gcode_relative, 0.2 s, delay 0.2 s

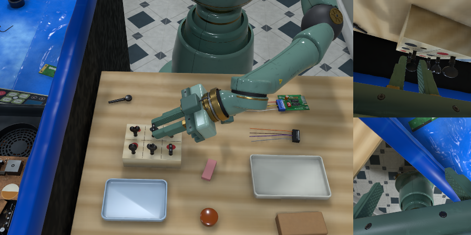R 520 -78 204, 0 0 -100, 0 -100 0, 110. L 717 247 63, 56 -67 -49, 76 65 -3, 21. Camera 1094 542 721, -51 -34 -79, -57 82 2

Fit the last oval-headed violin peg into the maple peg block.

T2 G91 G1 X-0.6 Y-0.5 Z-2.0 A0.0 B0.0 C0.0 S0.0
